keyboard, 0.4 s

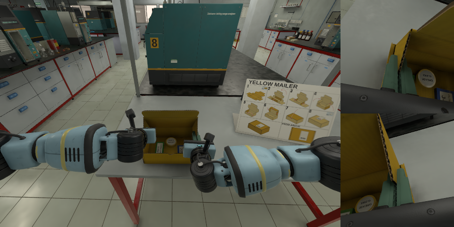R 110 420 406, 5 20 98, 100 2 -6, 2. L -107 397 410, 0 54 84, 100 -3 2, 2. Base. Camera 1393, 0 60 80, 100 0 0

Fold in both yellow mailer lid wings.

R> x1 L> d1 r1 e1 z22
